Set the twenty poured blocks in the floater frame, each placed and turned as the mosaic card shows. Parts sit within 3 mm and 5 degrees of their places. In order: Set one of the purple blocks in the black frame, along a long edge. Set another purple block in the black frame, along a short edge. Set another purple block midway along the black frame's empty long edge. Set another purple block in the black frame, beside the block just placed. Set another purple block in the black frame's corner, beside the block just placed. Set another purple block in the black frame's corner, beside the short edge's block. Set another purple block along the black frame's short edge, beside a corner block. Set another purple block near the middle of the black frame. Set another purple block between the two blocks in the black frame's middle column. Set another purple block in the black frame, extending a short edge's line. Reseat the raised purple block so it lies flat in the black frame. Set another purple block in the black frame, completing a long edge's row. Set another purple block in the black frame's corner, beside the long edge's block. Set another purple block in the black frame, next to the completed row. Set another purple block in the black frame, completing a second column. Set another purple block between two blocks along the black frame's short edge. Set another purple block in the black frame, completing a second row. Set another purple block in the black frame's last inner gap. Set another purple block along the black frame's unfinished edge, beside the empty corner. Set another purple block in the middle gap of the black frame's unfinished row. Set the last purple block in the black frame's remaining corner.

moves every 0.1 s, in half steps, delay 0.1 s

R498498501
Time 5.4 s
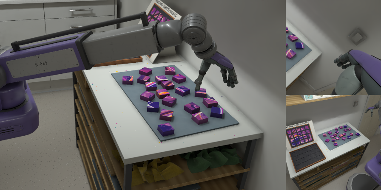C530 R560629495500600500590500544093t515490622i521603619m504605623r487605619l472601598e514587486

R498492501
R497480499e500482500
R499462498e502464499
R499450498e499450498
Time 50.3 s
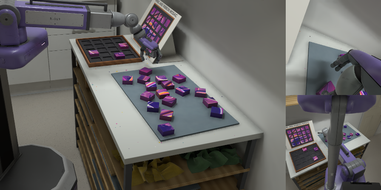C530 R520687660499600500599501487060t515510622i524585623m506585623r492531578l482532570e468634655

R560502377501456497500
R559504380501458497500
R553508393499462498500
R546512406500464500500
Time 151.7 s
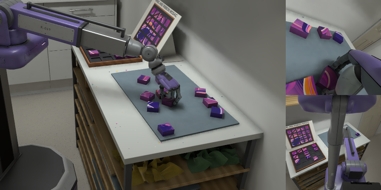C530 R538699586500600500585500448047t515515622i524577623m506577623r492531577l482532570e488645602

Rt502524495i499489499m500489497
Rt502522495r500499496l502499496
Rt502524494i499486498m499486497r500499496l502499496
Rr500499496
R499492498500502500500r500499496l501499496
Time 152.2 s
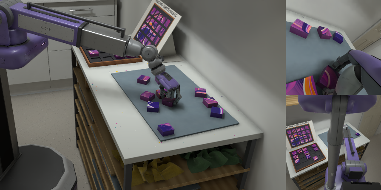C530 R538699586500600500585500448045t515516622i524576623m506576623r492530573l483531564e488645602

R499480498r500499496l501499496
R497462499
R497442499m500487496r500499496l500500498
R497444499
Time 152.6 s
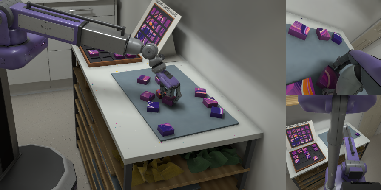C530 R538694586500600500585500447045t515516622i524576623m506575623r492529569l484530560e488639603

R499468498r500499496l500501499
R497488499
hold
R497498499r500501498l500501499
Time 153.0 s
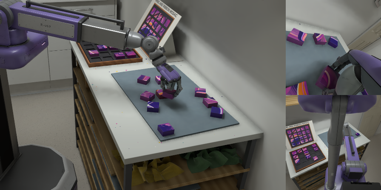C530 R538689586500600500585500447045t515516622i524575623m507575623r492528566l483530558e488636603

R498498501
R491492517500496500500
R483484539500492500500r499501498
R469482572500486500500
R460486598500482500500
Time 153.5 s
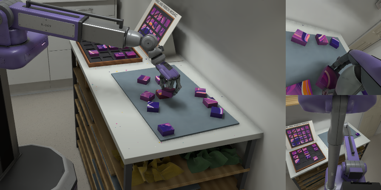C530 R536687591500600500587500450045t515516622i524575623m507575623r492529565l483531556e484634608

R453490618502478499500
R451492626502476499500
R448496629502474499500
R448498629500474500500
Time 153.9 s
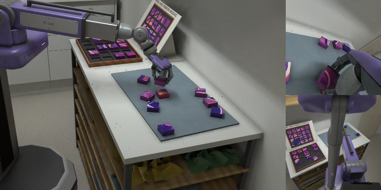C530 R527685615500600499593499464045t515516622i524575623m507575623r492529564l483531556e473633625

R449498631501474502500
R449498631501474502500
R448498629503474501500
R448498629503474501500
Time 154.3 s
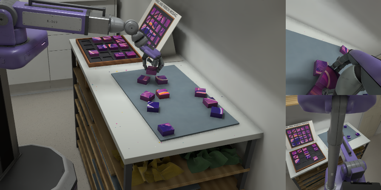C530 R516685642500600499598499482045t515516622i524575623m507575623r492529564l483531556e462633643

R448498629503476501500
R450500628503476501500
R449500631503474501500
R449498631501474502500
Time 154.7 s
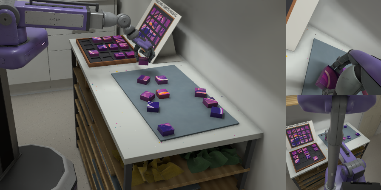C530 R506685668501600499600499499045t515516622i524575623m507575623r492529564l483531556e453633660

R448498629501474502500
R449498631503474501500
R450502628503474501500
R452504623503476501500
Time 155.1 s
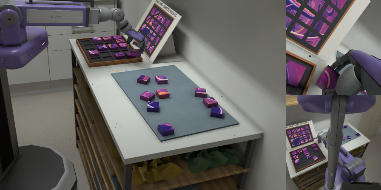C530 R496685695500600499599500516045t515516622i524575623m507575623r492529564l483531556e445633678

R458508613503478501500
R463512598503480501500
R471516576501484502500
R477516558501488502500
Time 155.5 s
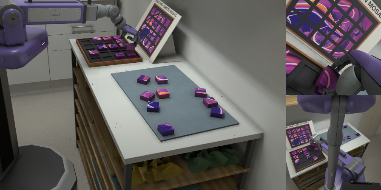C530 R487688717500600500595500531045t515516622i524575623m507575623r492529564l483531556e441635691

R487514535
R492514518502496499500
hold
R498502501
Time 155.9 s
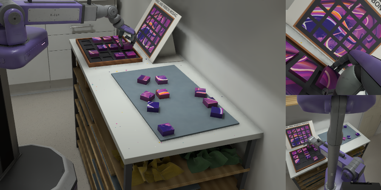C530 R485691723500600500594500535045t515516622i524575623m507575623r492529564l483531556e440637695

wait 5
R501498497
hold
hold
hold
R501510497
R501522497
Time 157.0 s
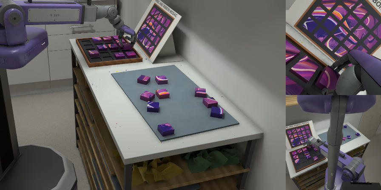C530 R485691723500600500594500535045t515516622i524575623m507575623r492529564l483531556e440638695

R501524497
R499518498
R498516497
R499512498
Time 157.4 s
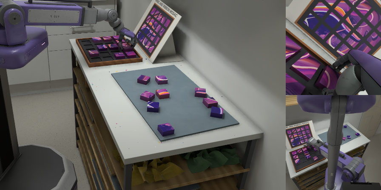C530 R485696723500600500594500535045t515516622i524575623m507575623r492529564l483531556e440642695

R499506498
hold
hold
R499490498
